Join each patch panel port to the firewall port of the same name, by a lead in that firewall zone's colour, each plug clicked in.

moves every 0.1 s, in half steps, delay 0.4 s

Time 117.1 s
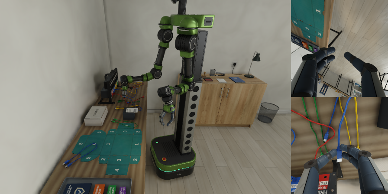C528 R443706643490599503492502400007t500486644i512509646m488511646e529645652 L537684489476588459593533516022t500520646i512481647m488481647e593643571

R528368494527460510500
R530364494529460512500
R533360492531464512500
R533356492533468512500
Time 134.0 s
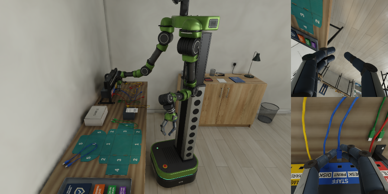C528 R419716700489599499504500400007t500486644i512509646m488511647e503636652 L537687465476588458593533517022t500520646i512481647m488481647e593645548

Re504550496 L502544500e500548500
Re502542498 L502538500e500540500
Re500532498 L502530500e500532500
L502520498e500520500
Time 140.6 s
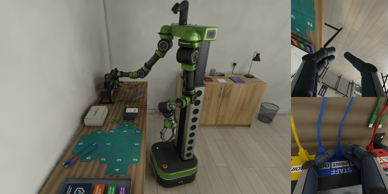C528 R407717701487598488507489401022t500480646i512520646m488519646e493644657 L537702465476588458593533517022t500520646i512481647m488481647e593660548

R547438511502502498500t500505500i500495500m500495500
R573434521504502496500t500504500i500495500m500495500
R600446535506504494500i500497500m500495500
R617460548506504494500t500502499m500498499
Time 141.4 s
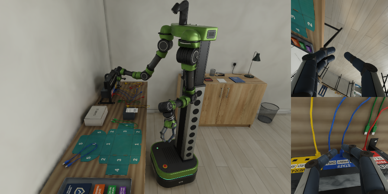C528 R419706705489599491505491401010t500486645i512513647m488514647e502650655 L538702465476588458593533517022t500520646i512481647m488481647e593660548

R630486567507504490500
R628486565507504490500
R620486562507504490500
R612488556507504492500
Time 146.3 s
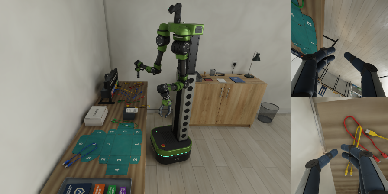C528 R473713807500600500499500400007t500487645i512512647m488512647e532661727 L540702541476588458593533517022t500520646i512481647m488481647e594660623

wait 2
R502520500
R502542500
R502566498
R502574494
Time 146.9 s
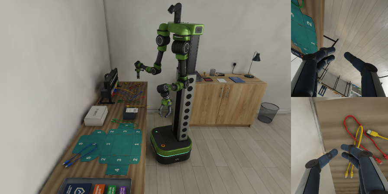C528 R473715807500600500499500400007t500487645i512512647m488512647e532661727 L540702541476588458593533517022t500520646i512481647m488481647e594660623

R502566476
R501548452
R501526430
R500508422
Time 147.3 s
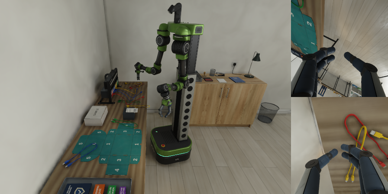C528 R473722807500600500499500400007t500487645i512512647m488512647e532661727 L540702541476588458593533517022t500520646i512481647m488481647e594660623

R502486438
R501466464
R501444490
R502432502
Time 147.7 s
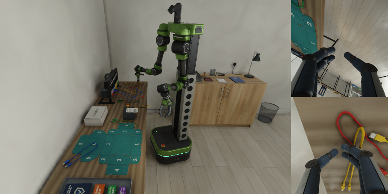C528 R473730799500600500499500400007t500487645i512512647m488512647e534662724 L540702541476588458593533517022t500520646i512481647m488481647e594660623

R502430506
R504438506
R504458504
R502476502
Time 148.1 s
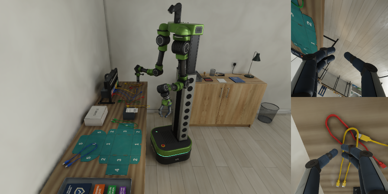C528 R473724793500600500499500400007t500487645i512512647m488512647e538663719 L540702540476588458593533517022t500520646i512481647m488481647e594660623

hold
hold
hold
hold
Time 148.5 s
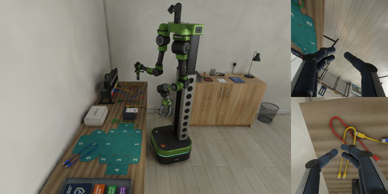C528 R473715794500600500499500400007t500487645i512512647m488512647e537663720 L540702540476588458593533517022t500520646i512481647m488481647e594660623

R498476498500504502500t500492500i500507500m500507500
R490456499500506502500
R460444499498510504500t500494500i500506500
R428450497498510504500
R392466496498512504500
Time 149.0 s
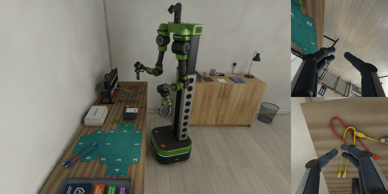C528 R473715795500600500499500400008t500487645i512512647m488512647e537663720 L540702541476588458593533517022t500520646i512481647m488481647e594660623

R372484495500512504500
R360496496500512504500
R358504494502512504500
R364514494502512506500
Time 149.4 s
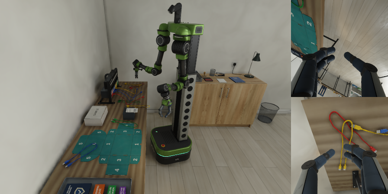C528 R466707794498600499494499400022t500480645i512519647m488519647e533662722 L540702540476588458593533517022t500520646i512481647m488481647e594660623

R376524493502512506500
R402540495502510506500
R430554495502510504500
R460560497502508504500
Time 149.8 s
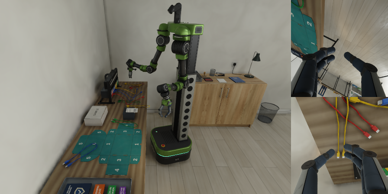C528 R444707794496600500487499401022t500480645i512519647m488519647e518657730 L539702541476588458593533517022t500520646i512481647m488481647e594660623

R480554499
R494536500
R500518498502502502500
hold
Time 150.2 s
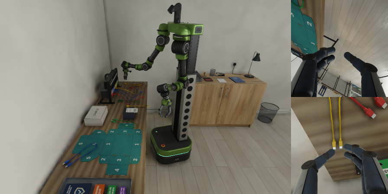C528 R428714793494600501481500402022t500480645i512519647m488519647e504649734 L539702541476588458593533517022t500520646i512481647m488481647e594660623

hold
hold
hold
hold
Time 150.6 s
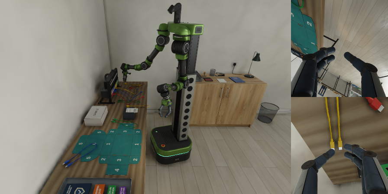C528 R426720793493600501479500402022t500480645i512519647m488519647e501647735 L540702541476588458593533517022t500520646i512481647m488481647e594660623

R504516494498500502500
R505536490496502502500
R507552488494502502500
R505556490
R502550494
R502542498
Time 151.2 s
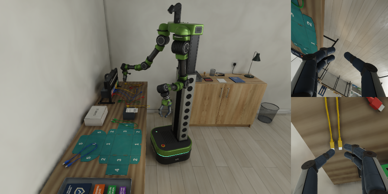C528 R426721793493600502479500402022t500480645i512519647m488519647e501647735 L540702541476588458593533517022t500520646i512481647m488481647e594660623

R504526500
R504512504
R503502508
R503500508
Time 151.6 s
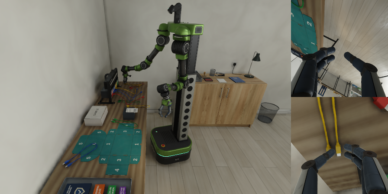C528 R426729792492600499478497402022t500480645i512519647m488519647e499646736 L540702541476588458593533517022t500520646i512481647m488481647e594660623

R504498506
R504498502
hold
hold
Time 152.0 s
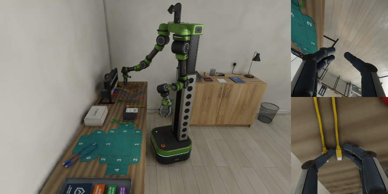C528 R427733792492600499478497402022t500480645i512519647m488519647e498644737 L540702541476588458593533517022t500520646i512481647m488481647e594660623

hold
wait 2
Rt500499501
hold
hold
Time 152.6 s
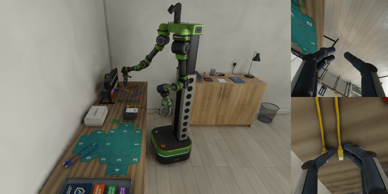C528 R427733793492600499478497402022t500480645i512519647m488519647e497644738 L540702541476588458593533517022t500520646i512481647m488481647e594660623

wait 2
R502498494
R503498492t500499500
R503498492498500500500
hold
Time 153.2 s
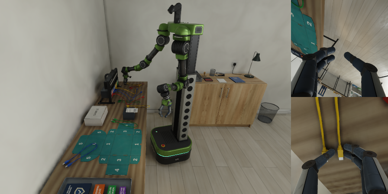C528 R427733793492600499478497402022t500480646i512519647m488519647e497644738 L540702541476588458593533517022t500520646i512481647m488481647e594660623

hold
hold
hold
Rt500506500i500495500m500495500
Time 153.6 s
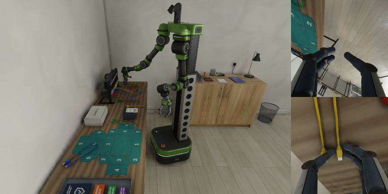C528 R427733792492600499478497402023t500479646i512519647m488519647e498644737 L540702541476588458593533517022t500520646i512481647m488481647e594660623

hold
Rt500506500i500495500m500495500
Rt500506500i500494500m500495500
Rt500506500i500495500m500495500
Rt500501500i500494500m500499500
Rt500503499i500498499m500497499
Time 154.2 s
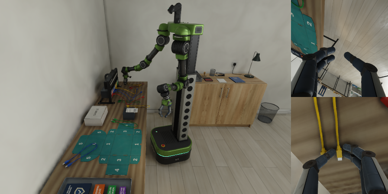C528 R427733792492600498478496402016t500483646i512516647m488516647e498644738 L540702541476588458593533517022t500520646i512481647m488481647e594660623

Rt500508496i500495497m500493497
Rt500515494i500490496m500488496
Rt500518492i500487495m500486495
hold
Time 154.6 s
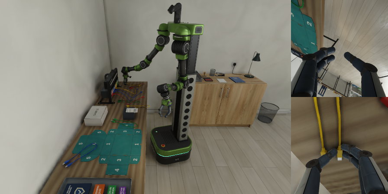C528 R427733792492600498478496402009t500486647i512511647m488513648e498644738 L540702541476588458593533517022t500520646i512481647m488481647e594660623

Ri500488495m500486494
Rt500516493
hold
hold
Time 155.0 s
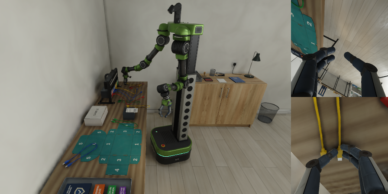C528 R427733792492600498478496402006t500488645i512511647m488513647e498644738 L540702541476588458593533517022t500520646i512481647m488481647e594660623

R502496500 L502496498
R502486500e498486500 L502486498e500488500
R502470500e498470500 L502472498e500472500
R500450498e500456500 L502454500e500456500
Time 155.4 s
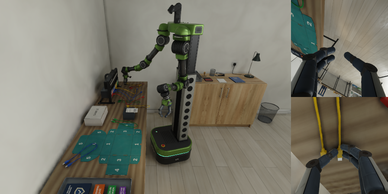C528 R427733792492600498478496402006t500488645i512511647m488513647e498644738 L540702541476588458593533517022t500520646i512481647m488481647e594660623

R502436498e502450496 L502440500e498448498
R502432498e504448496 L502434498e498446498
R502434498e502446498 L502438498e498444498
R502440498e500444500 L502442498e498444498
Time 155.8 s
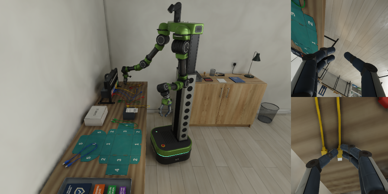C528 R427730792492600498478496402006t500488645i512511647m488513647e498643738 L539699540476588458593533517022t500520646i512481647m488481647e594659623

R502442498e498442500 L502446498e500444500
R502440500e500442500 L502444498e500444500
R502440500e498442500 L502444498e500444500
R502440500e498442500 L502444498e500444500
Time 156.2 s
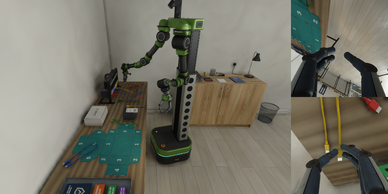C528 R427720792492600498478496402006t500488645i512511647m488513647e498635737 L540689541476588458593533517022t500520646i512481647m488481647e594650623

R502442498e498442500 L502444498e500444500
R502442498e498442500 L502446498e500444500
R502446498e496440502 L502450498e500444500
R502458498e492440503 L502460498e502446502
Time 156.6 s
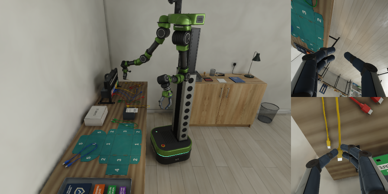C528 R427711792492600498478496402006t500488645i512511647m488513647e498626737 L539680541476588458593533517022t500520646i512481647m488481647e594641623

R502472498e494456504 Le502462502
L504488500
R502494498
hold
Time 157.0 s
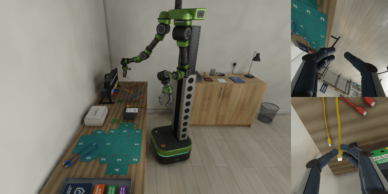C528 R427703792492600498478496402006t500488645i512511647m488513647e498617737 L539672540476588458593533517022t500520646i512481647m488481647e594632623

hold
hold
R508480499502502502500
R512460499502504506500
R520432499501504508500
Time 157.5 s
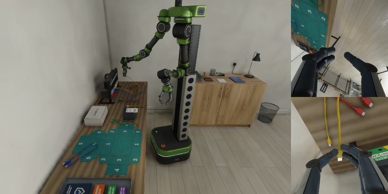C528 R427701792492600498478496402006t500488645i512511647m488513647e497611738 L540669541476588458593533517022t500520646i512481647m488481647e594627623

R526408500499506512500
R532386500499506514500
R536370499499504518500
R538360499501502518500 L502500498
R540354499501502518500
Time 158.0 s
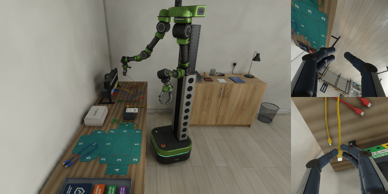C528 R428696792490599499477497403006t500488645i512511647m488513647e502615736 L539669541476588458593533517022t500520646i512481647m488481647e595627623

R540352499501500518500
R540352499501498520500
R540352501501494520500
R540354501501492520500
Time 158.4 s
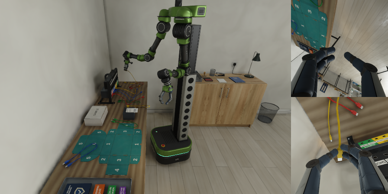C528 R432677792481598499475494403006t500488645i512511647m488513647e512622732 L540669541476588458593533517022t500520646i512481647m488481647e595627623

R540354501503490518500
R540354499503490518500
R540354499505488518500
R540354499507486517500
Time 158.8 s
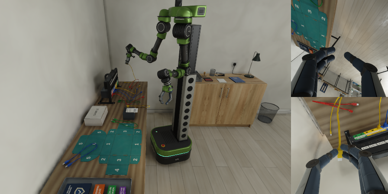C528 R438654793471596500476492403006t500488645i512511647m488513647e519624730 L540669541476588458593533517022t500520646i512481647m488481647e594627623

R538360501509484517500
R536366501511484515500
R534382500511484513500
R530396498509486509500
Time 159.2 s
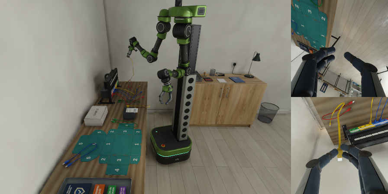C528 R444631793461592499482492402006t500489645i512511647m488513647e520624732 L540669541476588458593533517022t500520646i512481647m488481647e594627623

R526414498508488507500
R520430499508490505500
R514456499
R508476499
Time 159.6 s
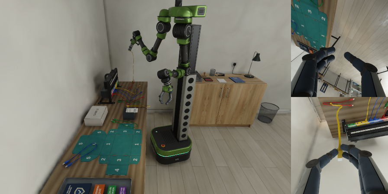C528 R449609793453588501491496400006t500489645i512511647m488513647e518622737 L540669541476588458593533517022t500520646i512481647m488481647e594627623

hold
hold
hold
hold
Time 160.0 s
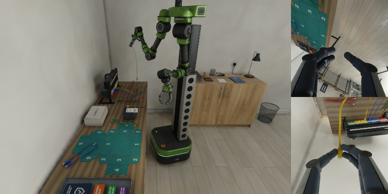C528 R452597793450587501497500400006t500489645i512511647m488513647e515620741 L540669541476588458593533517022t500520646i512481647m488481647e594627623

hold
hold
hold
hold
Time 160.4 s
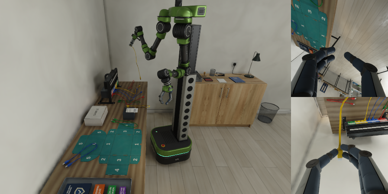C528 R452597793450587502498500400006t500489645i512511647m488513647e515619742 L540669541476588458593533517022t500520646i512481647m488481647e594627623

hold
hold
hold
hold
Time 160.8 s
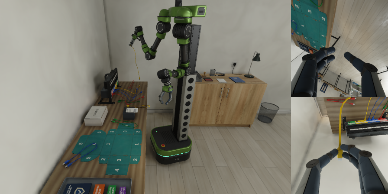C528 R452597793450587502498500400006t500489645i512511647m488513647e515619742 L540669541476588458593533517022t500520646i512481647m488481647e594627623

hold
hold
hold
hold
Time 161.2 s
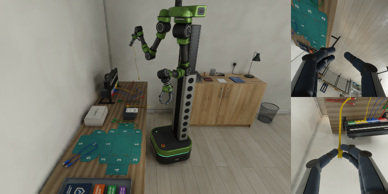C528 R452597793450587502498500400006t500489645i512511647m488513647e515619742 L540669541476588458593533517022t500520646i512481647m488481647e594627623

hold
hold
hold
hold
